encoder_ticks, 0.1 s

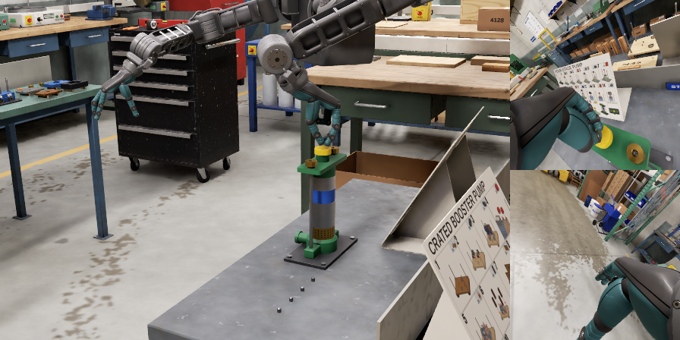R joints 68 44 -80 99 -138 66 -119, 612 -174 207, 0 0 -100, 100 0 0, 96, tips 15 -12 123, 21 106 124, 4 106 125, -13 107 122. L joints 45 115 -67 124 -74 101 16, 182 524 268, 0 0 -100, 100 10 0, 0, tips 16 -43 122, 23 -55 125, 6 -55 123, -10 -41 63. Torso joints 387. Base. Camera 653 1930 663, -21 -93 -30, -97 23 -2
2820,2554,1138,3175,475,2803,698,96,15,-12,123,21,106,124,4,106,125,-13,107,122,2557,3361,1291,3459,1201,3192,2227,0,16,-43,122,23,-55,125,6,-55,123,-10,-41,63,387,0,0,2048

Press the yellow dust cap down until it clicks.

2820,2554,1138,3175,476,2803,697,96,15,-12,123,21,106,124,4,106,125,-13,107,122,2552,3354,1283,3457,1194,3181,2229,8,15,-35,124,24,-59,125,6,-58,125,-10,-40,66,387,0,0,2048
